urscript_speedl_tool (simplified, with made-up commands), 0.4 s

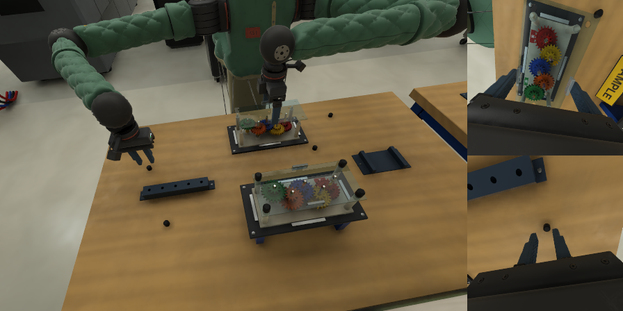R -317 536 408, 1 100 0, -99 1 -15, 29. L 98 462 545, 1 100 0, 15 0 -99, 99. Camera 587, -4 79 61, 100 5 0

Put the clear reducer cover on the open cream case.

right: speedl(in_tool([0.001, 0.009, 0.009, 0.00, 0.00, 0.00]), a=5)
right: rq_move(188)
left: speedl(in_tool([-0.010, -0.006, 0.008, 0.00, 0.00, 0.00]), a=5)
left: rq_move(48)
